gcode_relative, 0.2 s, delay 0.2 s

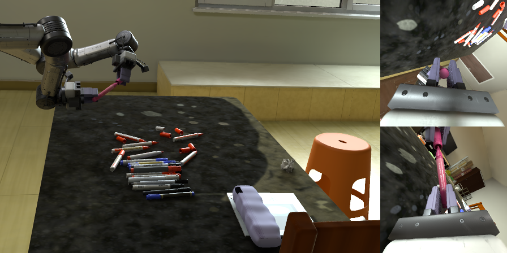R 522 101 103, 100 -1 4, -4 -41 91, 15. L 630 183 142, -11 -69 -72, 38 -69 61, 18. Base. Camera 499 -1872 654, 18 93 -32, 98 -17 6

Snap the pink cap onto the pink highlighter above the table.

T1 G91 G1 X0.0 Y0.0 Z0.0 A0.0 B0.0 C0.0 S0.0
T2 G91 G1 X-9.1 Y-9.4 Z-4.8 A0.0 B0.0 C0.0 S0.2
